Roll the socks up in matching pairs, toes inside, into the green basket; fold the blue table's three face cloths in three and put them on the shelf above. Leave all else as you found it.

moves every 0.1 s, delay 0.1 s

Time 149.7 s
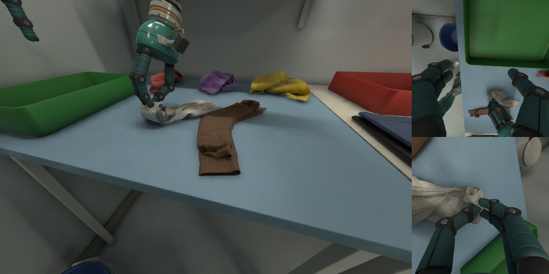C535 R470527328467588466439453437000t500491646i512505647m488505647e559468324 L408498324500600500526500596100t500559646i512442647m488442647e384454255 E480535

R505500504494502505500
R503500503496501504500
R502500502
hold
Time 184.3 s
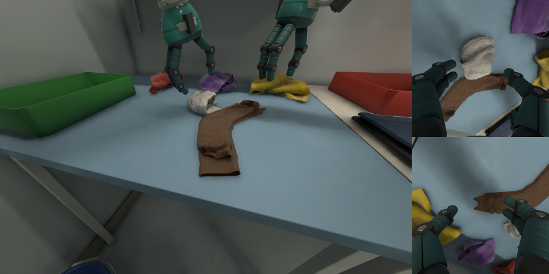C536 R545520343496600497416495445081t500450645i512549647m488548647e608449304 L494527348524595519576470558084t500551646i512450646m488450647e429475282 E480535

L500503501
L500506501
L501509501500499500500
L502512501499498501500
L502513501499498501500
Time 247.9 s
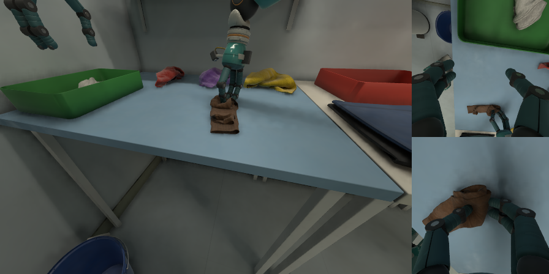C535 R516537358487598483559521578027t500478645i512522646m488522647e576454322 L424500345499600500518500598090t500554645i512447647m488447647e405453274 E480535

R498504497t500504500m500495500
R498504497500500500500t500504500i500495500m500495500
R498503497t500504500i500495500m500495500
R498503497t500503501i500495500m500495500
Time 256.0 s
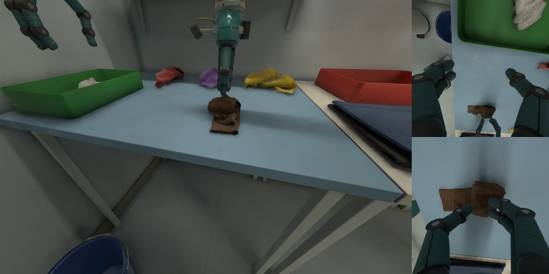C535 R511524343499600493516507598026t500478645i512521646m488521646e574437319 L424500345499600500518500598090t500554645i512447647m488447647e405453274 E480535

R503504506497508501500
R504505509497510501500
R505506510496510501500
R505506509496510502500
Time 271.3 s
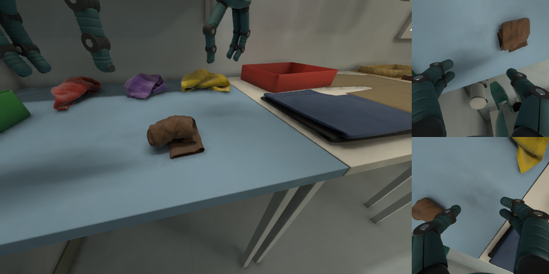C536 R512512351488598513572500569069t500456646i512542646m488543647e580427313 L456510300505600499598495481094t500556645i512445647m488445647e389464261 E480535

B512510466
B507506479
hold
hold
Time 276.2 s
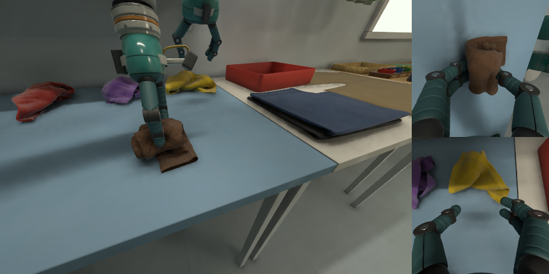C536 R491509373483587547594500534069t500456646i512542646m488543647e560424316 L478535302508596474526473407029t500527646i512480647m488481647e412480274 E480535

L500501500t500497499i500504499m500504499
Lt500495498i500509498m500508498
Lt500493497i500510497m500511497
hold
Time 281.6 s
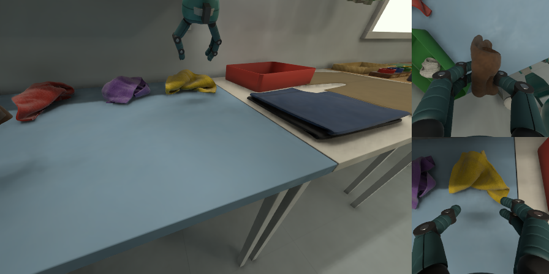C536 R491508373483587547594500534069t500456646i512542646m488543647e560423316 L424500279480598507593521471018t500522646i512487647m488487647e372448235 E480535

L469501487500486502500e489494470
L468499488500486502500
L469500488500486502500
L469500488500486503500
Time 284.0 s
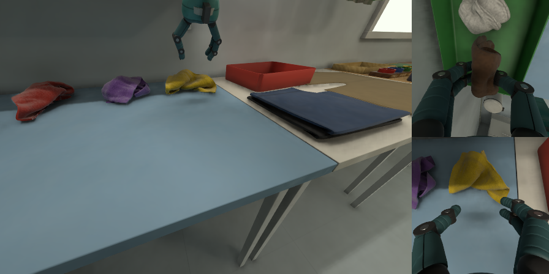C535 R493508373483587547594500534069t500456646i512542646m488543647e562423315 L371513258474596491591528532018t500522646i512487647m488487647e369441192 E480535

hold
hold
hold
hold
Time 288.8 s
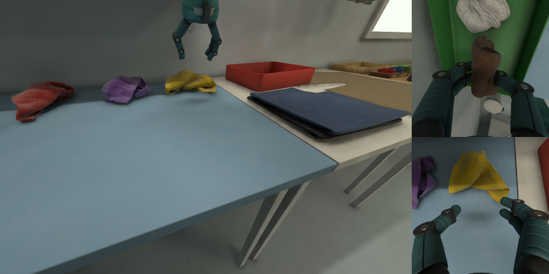C535 R493508373483587547594500534069t500456646i512542646m488543647e562423315 L372515256474596491591528532018t500522646i512487647m488487647e369441191 E480535

L502510496
L500510497
L499510497499500501500
L498510497499500502500
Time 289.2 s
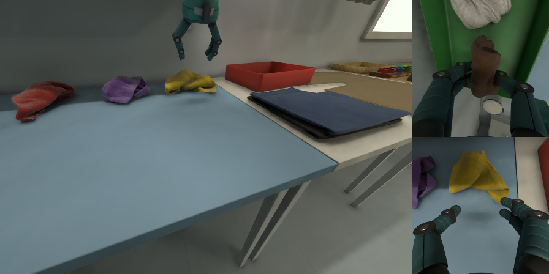C535 R493508373483587547594500534069t500456646i512542646m488543647e562423315 L372519255473596491590528532018t500522646i512487647m488487647e369441191 E480535

L496509497499500504500
L494508497498500505500
L493507498498500506500
L493507498498500506500
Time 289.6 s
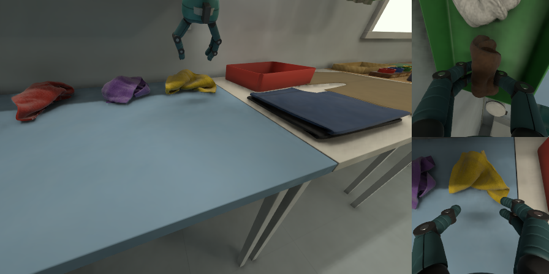C535 R493508373483587547594500534069t500456646i512542646m488543647e562423315 L370523254466593488588536531018t500522646i512487647m488487647e368443193 E480535

L493507497498500506500
L493507497498500506500
L493507497498500506500
L493506497498500506500
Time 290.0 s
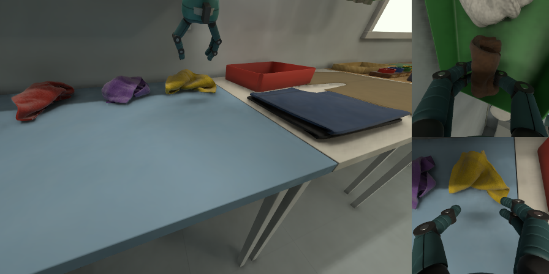C535 R493508373483587547594500534069t500456646i512542646m488543647e562423315 L367526252459590486585543530018t500522646i512487647m488487647e368445195 E480535

L492506496498500506500
L492506496498500506500
L492506497498500506500
L492506497498500506500
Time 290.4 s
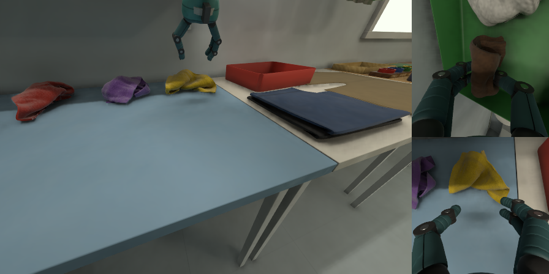C535 R493508373483587547594500534069t500456646i512542646m488543647e562423315 L363528251451586483581551528018t500522646i512487647m488487647e367447196 E480535

L492506497498500506500
L492506497498500506500
L493506497498499506500
L496507499497499507500
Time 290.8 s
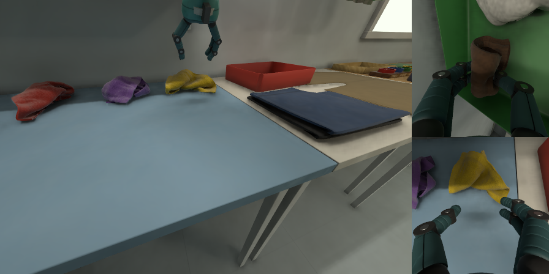C535 R493508373483587547594500534069t500456646i512542646m488543647e562423315 L359531249443580480575560527018t500522646i512487647m488487647e366451199 E480535

L500507500497500508500
L504506502498500507500
L507504503498500505500
L507502502499500503500
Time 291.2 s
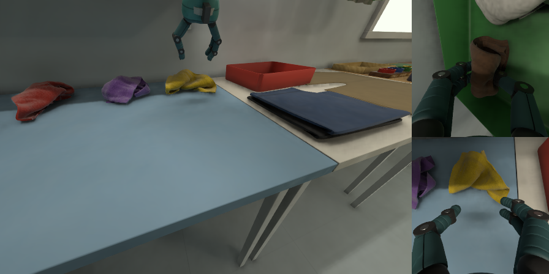C535 R493508373483587547594500534069t500456646i512542646m488543647e562423315 L360533250436573477569568524017t500521646i512487647m488487647e366457205 E480535

L505501501499500502500
L502501501e500499505
hold
L500500500
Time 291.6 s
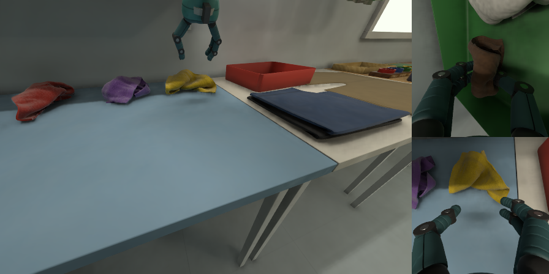C535 R493508373483587547594500534069t500456646i512542646m488543647e562423315 L362534250434572477568570524017t500521646i512487647m488487647e366458206 E480535

hold
hold
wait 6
L502500501t500499500i500501500m500501500
L503500501t500507500i500491501m500491501
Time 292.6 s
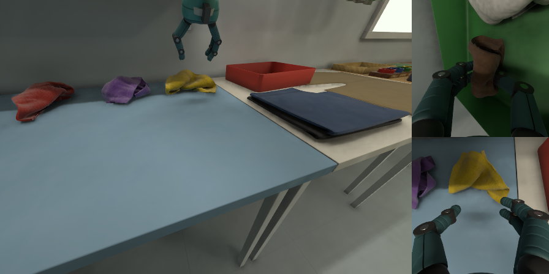C536 R491508373483587547594500534069t500456646i512542646m488543647e560423316 L360534250434572476568570524018t500522646i512487647m488487647e364458206 E480535

L503499501t500519500i500475501m500475501
L502498501501500499500t500525500i500469500m500468500
Lt500523499i500474499m500474499
L501500500t500522499
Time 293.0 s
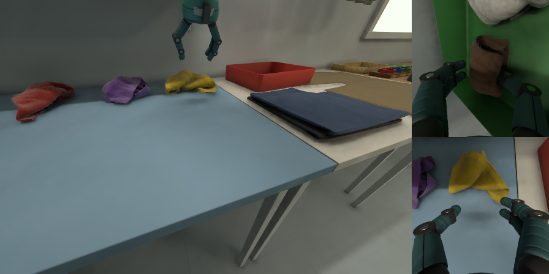C536 R491508373483587547594500534069t500456646i512542646m488543647e560423316 L361533250435572477568569525061t500536645i512459648m488458648e364457206 E480535

L501501500500500498500t500522499
L501501500t500522499
L501502500t500522499
L501502500500501499500t500521499
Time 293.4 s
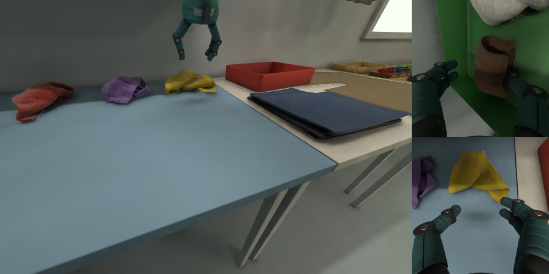C535 R491509373483587547594500534069t500456646i512542646m488543647e560424316 L361532250436573477569568525074t500544645i512452647m488452647e364456206 E480535

L501503500500501498500t500520499
L501503500500500498500t500520498
L501503500
L501503500500500498500t500518498
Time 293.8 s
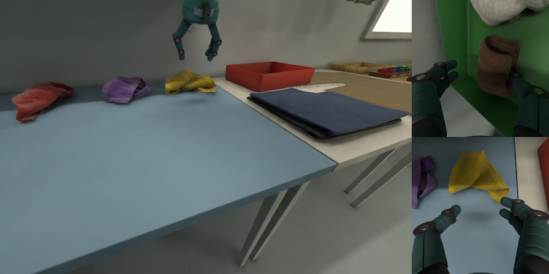C535 R491509373483587547594500534069t500456646i512542646m488543647e560424316 L361531250438575478570566526080t500550645i512452647m488452647e364455205 E480535

L501503500
L501502500500500498500
L500502500501500498500
L500502500501501498500t500512499
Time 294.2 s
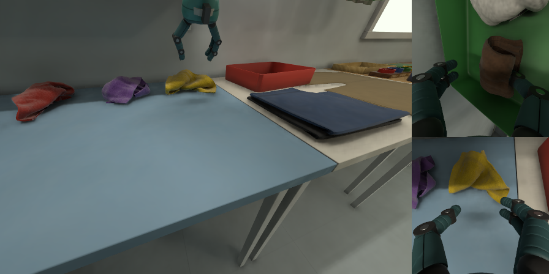C535 R491509373483587547594500534069t500456646i512542646m488543647e560424316 L362530250440577478572564526085t500554645i512452647m488452647e364454204 E480535

L500502500500501497500t500510499
L500502500500500497500t500507500
L500501500501500497500t500505500
L499500500501500497500t500503500
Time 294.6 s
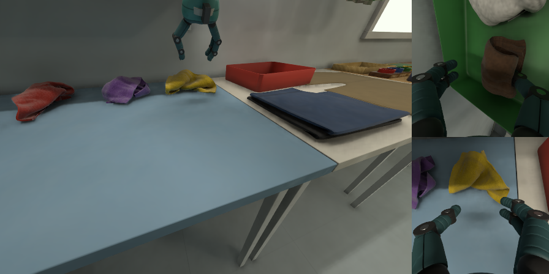C535 R491508373483587547594500534069t500456646i512542646m488543647e560423316 L362530251443580480575560527088t500557645i512452647m488452647e365452202 E480535

L500497500501500497500t500501500
L501493500501500497500t500498500
L501488501502500494500t500495500
L501484501503500492500t500492500
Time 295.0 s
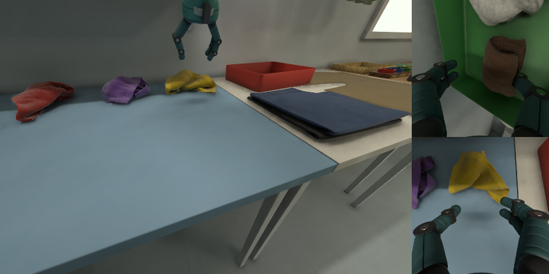C536 R491508373483587547594500534069t500456646i512542646m488543647e560423316 L362528251448583481578555528089t500558645i512452647m488452647e365450199 E480535

L501481500503500491500t500493500
L502481500503500492500
L502482501504500492500
L502482502504501492500
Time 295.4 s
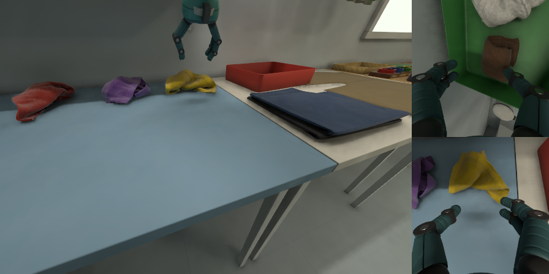C535 R491508373483587547594500534069t500456646i512542646m488543647e560423316 L363519251460591486585542531081t500550645i512452647m488452647e367442191 E480535

L501482502504501492500
L501482503504500493500
L501482503504500493500
L500482503504501494500
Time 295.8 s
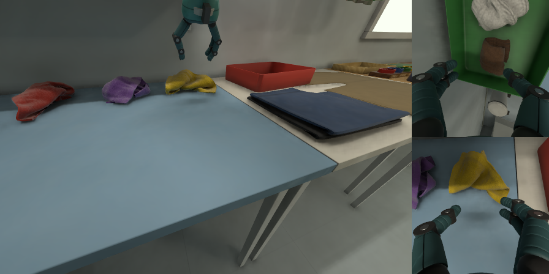C535 R491508373483587547594500534069t500456646i512542646m488543647e560423316 L364512252469595492589532532081t500550645i512452647m488452647e369438186 E480535

L500483503505501495500
L501486502504501495500
L500490502503501496500
L500493502502500498500
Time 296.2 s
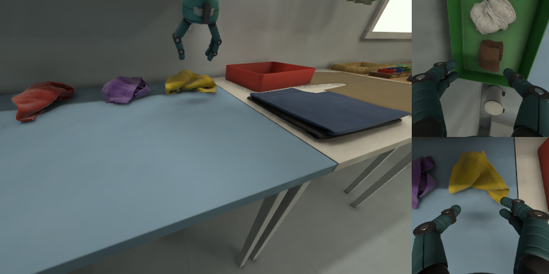C535 R491508373483587547594500534069t500456646i512542646m488543647e560423316 L364505254477597499592522532081t500550645i512452647m488452647e372434181 E480535

L500496501501500499500
hold
hold
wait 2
R503502503498500499500t500504500i500496500m500496500
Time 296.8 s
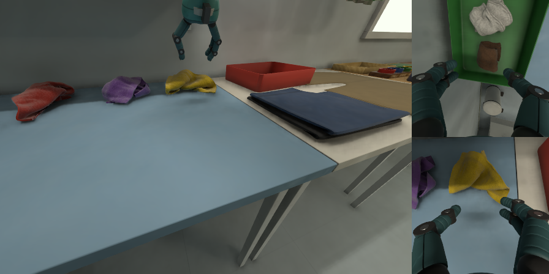C536 R491508373483587547594500534069t500456646i512542646m488543647e560423316 L364504254478598500592521533081t500550645i512452647m488452647e372434181 E480535

R506504507496499499500t500512500i500488500m500488500
R509508511494497497500t500512500i500488500m500488500
R511510514492496496500t500512500i500488500m500488500
R512513515491496496500t500511500i500488500m500488500
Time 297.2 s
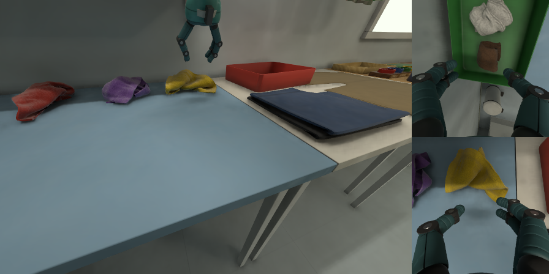C535 R494511376485590540593499537048t500467646i512532647m488532647e560428318 L365504254478598500592521533081t500550645i512452647m488452647e372434181 E480535

R511513515491497496500t500504499i500497499m500497499
R510515514491497496500t500503500i500498500m500498500
R509516513492496497500t500502500i500499500m500499500
R508517513492496497500t500506499i500496500m500495500
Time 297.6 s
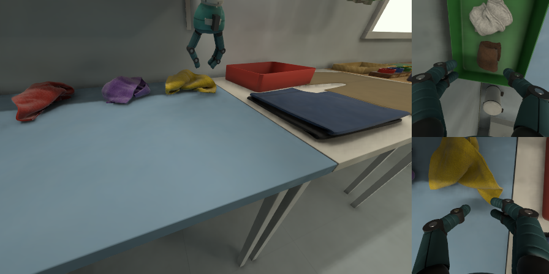C536 R498516381488595528591500541035t500474645i512526646m488526646e559435320 L364504254478598499592521533081t500550645i512452647m488452647e372434181 E480535

R506518513493497496500t500501500i500500501m500499500
R504519511494498496500t500504499i500498499m500497499
R503519509494498497500t500500501i500498500m500499500
R503518508495498497500t500502500m500498500
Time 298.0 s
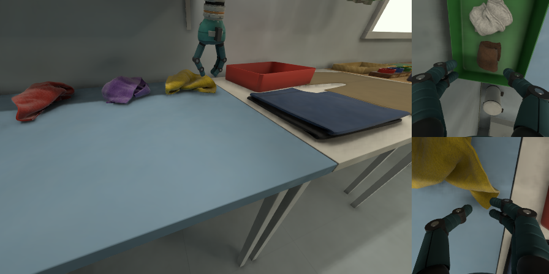C536 R501525387492598516589500546028t500478645i512523646m488523646e551448323 L364504254478598499592521533081t500550645i512452647m488452647e372434181 E480535

R503517507496498497500t500505498i500496499m500496499
R501514505497499498500t500499500i500500501m500500501
R500510503498499499500i500501501m500501501
hold
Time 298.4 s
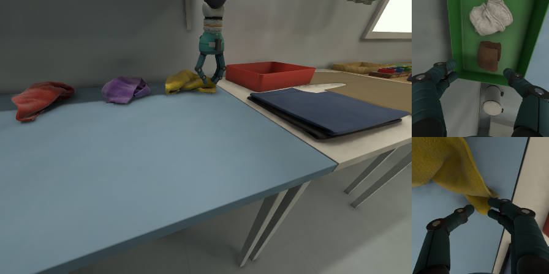C536 R502532389495599509588500548024t500480645i512521647m488521646e544456323 L364504254478598499592521533081t500550645i512452647m488452647e372434181 E480535

hold
hold
hold
R501502500500501500500
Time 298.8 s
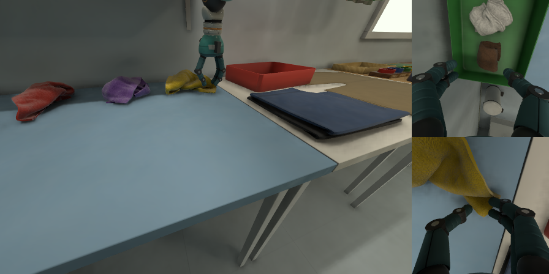C536 R502532389495599509588500548027t500477645i512522647m488522647e544456323 L364504254478598499592521533081t500550645i512452647m488452647e372434181 E480535

R501503500500503500500
R501505500499504499500
R501506499499504499500
R501507499499503500500
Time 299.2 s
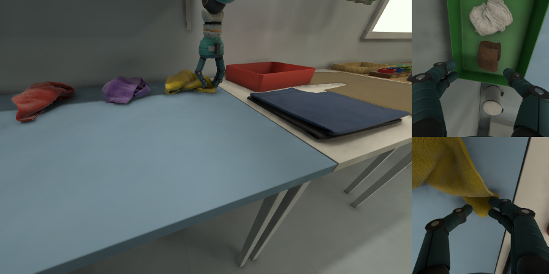C536 R502534389496600508590500545027t500477645i512522647m488522647e543457323 L364504254478598499592521533081t500550645i512452647m488452647e372434181 E480535

R501507499500502500500
R500508499
R500507500500501500500
R500507500
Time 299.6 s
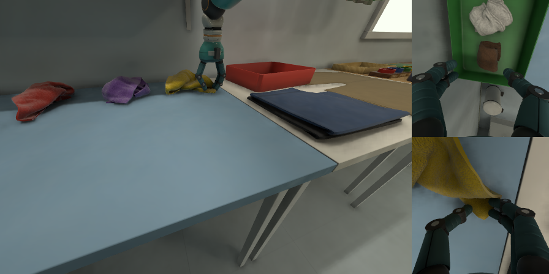C536 R502537389496600508591500542027t500477645i512522647m488522647e542460323 L364504254478598499592521533081t500550645i512452647m488452647e372434181 E480535

R500506500
R500505500
R500505500i500500499
Rt500499500
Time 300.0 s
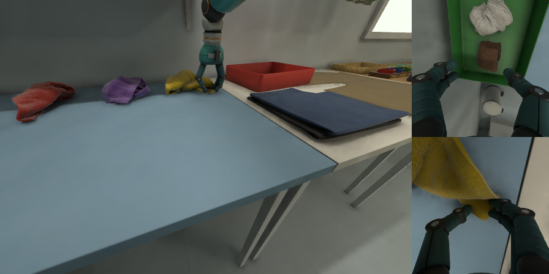C535 R502538389496600508591500542027t500477645i512522647m488522646e542461323 L364504254478598500592521533081t500550645i512452647m488452647e372434181 E480535

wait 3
Rt500504500i500496500m500496500
hold
Rt500504500
Rt500504501i500496501m500496501
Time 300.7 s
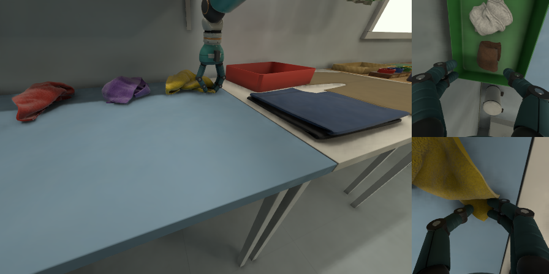C535 R502538389496600508591500542022t500480645i512519646m488519646e542461323 L364504254478598499592521533081t500550645i512452647m488452647e372434181 E480535

Rt500504501
Rt500504500i500496500m500496500
R500505499t500506500i500495500m500496500
Ri500495500m500496501
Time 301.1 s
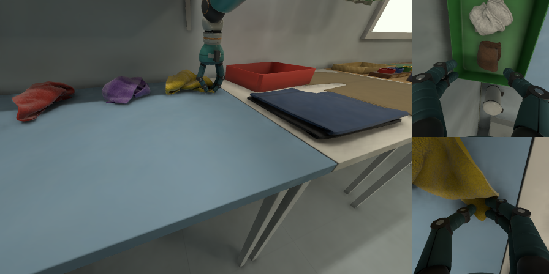C535 R502538389496600508591500542013t500485646i512515647m488515646e542461323 L364504254478598500592521533081t500550645i512452647m488452647e372434181 E480535

Rt500505500i500495500
Rt500505500i500495500m500496501
Rt500505500i500495500m500495500
Rt500505500i500495500m500495500
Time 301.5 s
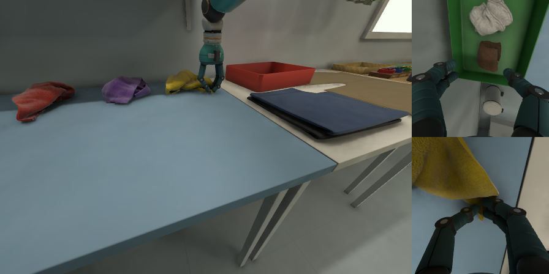C535 R502538389496600509591500542002t500491646i512510647m488510646e542461323 L364504254478598500592521533081t500550645i512452647m488452647e372434181 E480535

Rt500505500i500495500m500495500
Rt500506499i500494499m500501500
Rt500504499i500494499m500501500
Ri500498499m500498499
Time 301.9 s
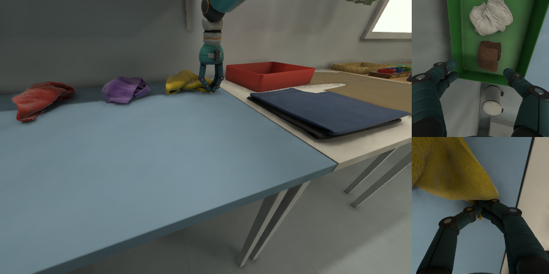C535 R502538389496600508591500542000t500495646i512504647m488509646e542461323 L364504254478598500592521533081t500550645i512452647m488452647e372434181 E480535

Rt500505497i500497498m500495499
Rt500508496i500495497m500493498
Rt500509496i500494497m500493498
hold
hold
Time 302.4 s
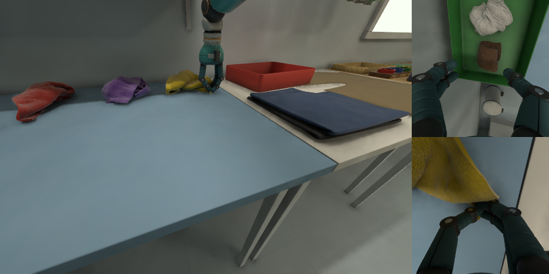C535 R502539389496600508591500542000t500498644i512503646m488505645e542461323 L364504254478598500592521533081t500550645i512452647m488452647e372434181 E480535

Rt500506497
hold
hold
hold
hold
R501503500
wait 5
R501501499
R501499499
R501497499
